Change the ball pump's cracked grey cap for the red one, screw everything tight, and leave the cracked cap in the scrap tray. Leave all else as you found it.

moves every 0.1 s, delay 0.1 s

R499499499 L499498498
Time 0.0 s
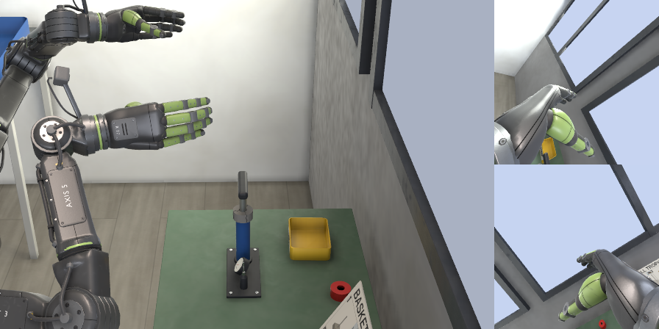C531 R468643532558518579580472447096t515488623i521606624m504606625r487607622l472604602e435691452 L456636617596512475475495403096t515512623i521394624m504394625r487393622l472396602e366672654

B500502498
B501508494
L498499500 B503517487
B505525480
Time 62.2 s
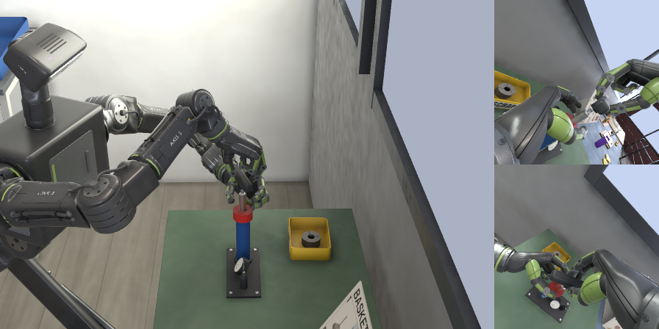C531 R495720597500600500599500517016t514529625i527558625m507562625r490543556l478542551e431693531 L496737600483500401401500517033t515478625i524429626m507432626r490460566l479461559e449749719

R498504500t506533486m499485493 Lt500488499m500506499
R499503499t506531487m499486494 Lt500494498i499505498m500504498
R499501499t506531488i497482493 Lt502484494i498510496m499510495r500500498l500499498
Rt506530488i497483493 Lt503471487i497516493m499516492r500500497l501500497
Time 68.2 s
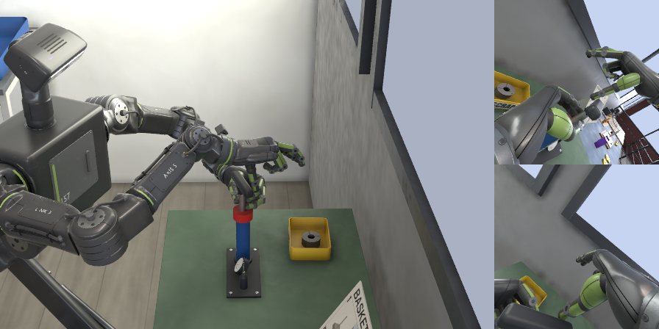C531 R513717594548587513583450523096t516489623i523604625m506606626r490540566l478539559e426704519 L496737599483500402402500517009t514467623i523443625m504442625r490457556l478458551e449749719

R461499520t500499500e499498499 Lt504467484i497520491m501519489
R476499533t501499500e511495516
R492500536t502499500e516495524
R505499530e516496526 Lt503467484i496521490m499517491
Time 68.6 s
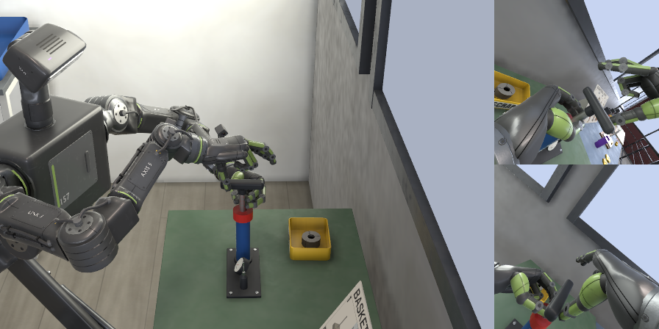C531 R498717599549586513583449523096t515488623i523604625m506606626r490540566l478539559e425703517 L496737599483500401401500517009t515467623i524443625m506442625r490457556l478458551e449749719

R513499521e513497523
R514498513 Lm497516491
R512499508 Li499520491m496515492
R507499504t503507503
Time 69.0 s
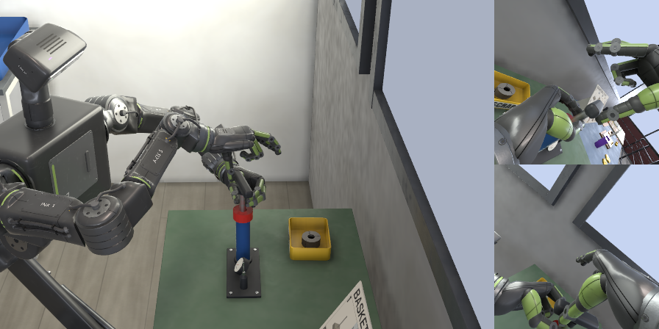C531 R502717609548587513584450523096t513482621i523604625m506606626r490540566l478539559e430701526 L496737600483500401401500517009t514467623i521443625m509442625r490457556l478458551e449749719

Rt505510504 Lt504468485i501520491m497517491
R501499501t505513505
Rt505515506
Rt506517506 Lt501471487i490521490m495516492
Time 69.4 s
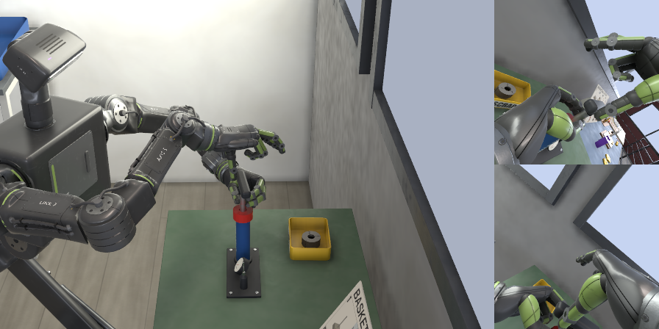C531 R504717610548587513584451524096t513479619i523604625m506606626r490540566l478539559e431701528 L496737600483500401401499517009t517466623i530443625m510442625r490457556l478458551e449749719

R498497501t506519506 Lt500486495i493510496m497507497
R495496501t506520507 Lt500501500i502500500m501500500
R495495501t506519506 Lt501503500i504498499m501498499e496509497
Rt504516505 Lt501505500i503497499m501497499e494514495
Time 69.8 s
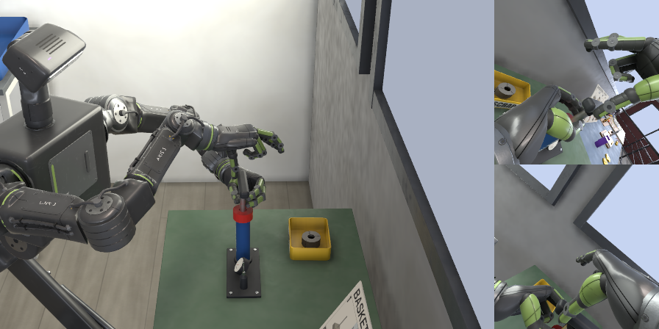C531 R503717610548587513584451524096t515486622i523604625m506606626r490540566l478539559e431701528 L496737600483501402402499517011t516467623i527441626m510441626r490457556l478458551e449749719

Rt502510502 Lt500513501i502487499m500487499r500502502l500501501e493515495
Rt500506501 Lt500523501i498475499m499475499r500502506l501502505e493515494
Rt499504500 Lt499524501i497473500m499474500r500500505l500501504e493516493
Rt498502500 Lt499515500i497484500m497484500r500500503l500501503e492518491
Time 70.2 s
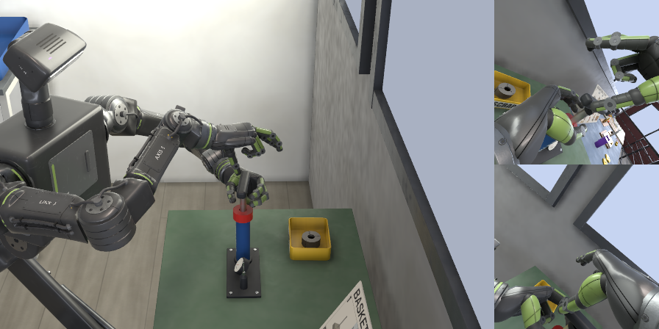C531 R503716611548587513583450523094t519496625i523604625m506606626r490540566l478539559e431700528 L496737600483500401401500517040t516481624i530426625m511426625r490459559l478460553e447755717

Rt498500500 Li496495500m497494500r500500502l500500502e491520489
Rt498499500 Lm497499500r500500502e489523487
Rt497498499 Li497500500r500500502l500500502e487525483
Rt497497499 Lr500500502e486527479
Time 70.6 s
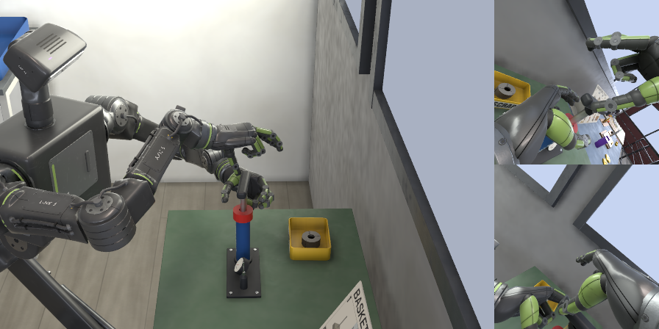C531 R503716611548587513583450523096t518494625i523604625m506606626r490540566l478539559e431701527 L496737600483500401401500517070t515496624i525411625m507410625r490459563l478460556e443764712

R495494498t497496499 L499499502r500500502l500500502e488520484
R489484497t498496499 L500498506r500500502
R482478490t500497499 L501498515l501500501
R476480480500500499500 L503499526r500501501
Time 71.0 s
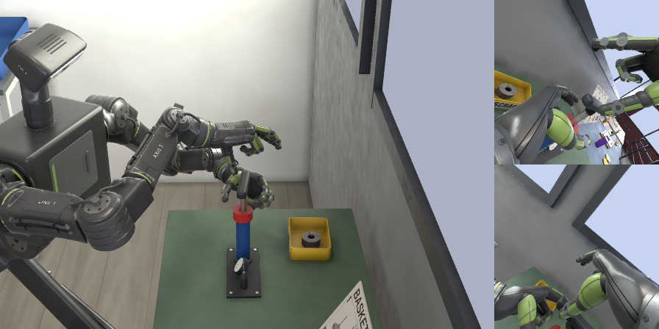C531 R501713610548586513583450523096t515490624i523604625m506606626r490540566l478539559e430699527 L496737601483500401401500517071t515496624i524410625m506410625r490459565l478460559e438771707

R471487469501500498500 L505497536502500500500l501501501e492465540
R466496461501500498500 L507492543505500499500e488465537
R462502455 L507486547508500498500e485471530
R461503453500500498500 L507482550511500498500e485477522
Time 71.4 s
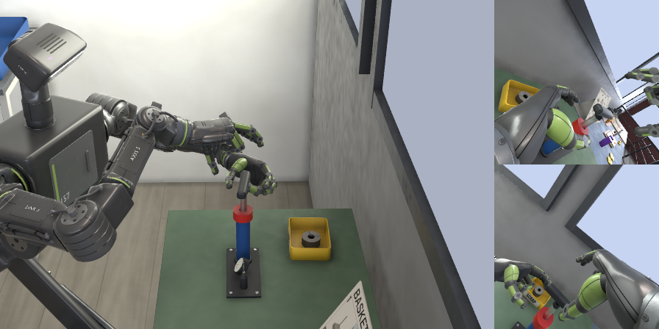C531 R489708598551585514582447523096t515488623i523604625m506606626r490540566l478539559e421698514 L499736616483504401401500517071t515496624i524411625m506410625r490460566l479461560e435758722

R461503454501500498500 L506482544512500498500
R461503455501500498500e447508461 L504486532509501498500
R462504455e442509465 L502491518505501499500
R464503457500500499500e439510470 L500496507
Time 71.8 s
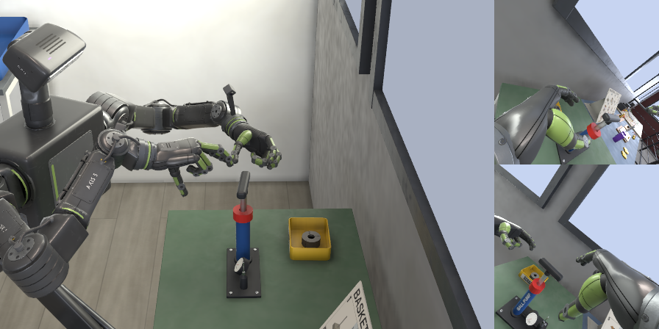C531 R473709578554583515580444522096t515488623i523604625m506606626r490540566l478539559e401702495 L501730635483519403401500517071t515496624i524411625m506410625r490460566l479461560e430751729

R470503465500500499500
R479501475500500499500
R488502485
hold
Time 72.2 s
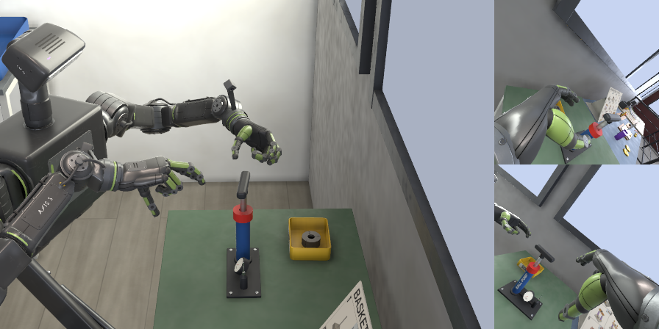C531 R460710563556582515579442522096t515488623i523604625m506606626r490540566l478539559e378706486 L501729636483521404401500517071t515496624i524411625m506410625r490460566l479461560e429751729

hold
R500499500
hold
hold
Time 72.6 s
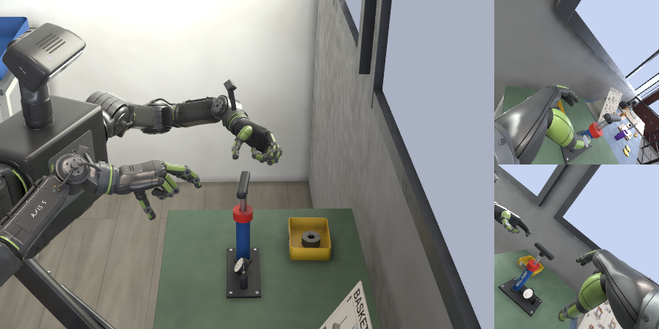C531 R459710562555582515579443522096t515488623i523604625m506606626r490540566l478539559e376707485 L502729637483520404401500517071t515496624i524411625m506410625r490460566l479461560e429751729

hold
R501500499 L501499499
hold
hold
L500500500
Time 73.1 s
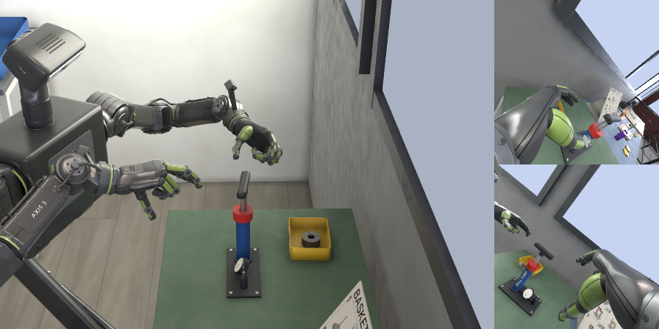C531 R459710561555582515579443522096t515488623i523604625m506606626r490540566l478539559e376707485 L502729636483520404401500517071t515496624i524411625m506410625r490460566l479461560e430750729

hold
hold
hold
hold
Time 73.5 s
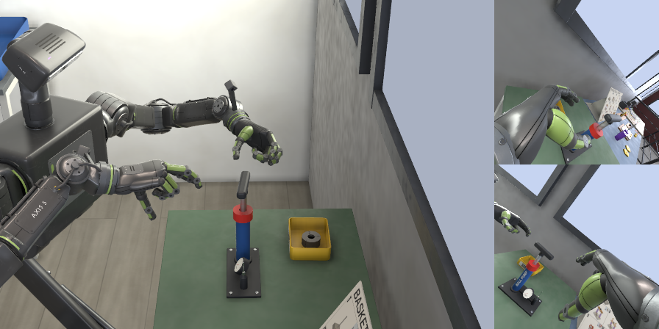C531 R459710561555582515579443522096t515488623i523604625m506606626r490540566l478539559e376707485 L502729637483520404401500517071t515496624i524411625m506410625r490460566l479461560e430751729

hold
hold
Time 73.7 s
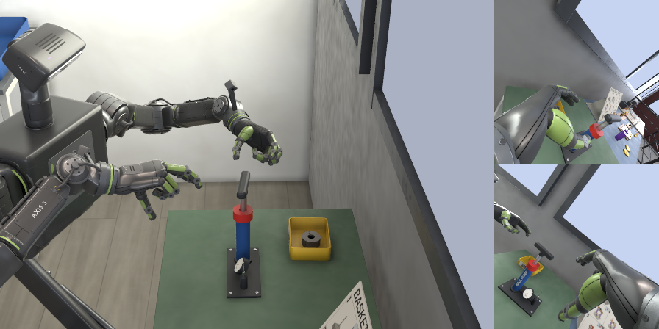C531 R459710561555582515579443522096t515488623i523604625m506606626r490540566l478539559e376707485 L502729637483520404401500517071t515496624i524411625m506410625r490460566l479461560e430751729

hold
hold
hold
hold
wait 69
done
